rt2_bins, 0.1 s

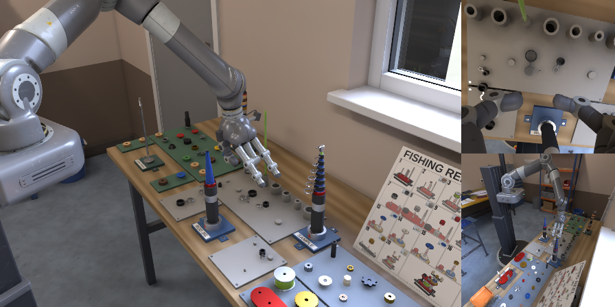R 611 -153 128, 9 -7 -99, -22 -97 4, 40, tips 0 -33 158, 30 124 157, 0 31 160, -30 124 157. Base. Camera -266 -850 763, 68 57 -46, 63 -78 -4

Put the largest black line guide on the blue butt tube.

0 138 128 113 126 125 109 187 128 128 128 128 128 128 128 128 128 128 128 128 128 128 128
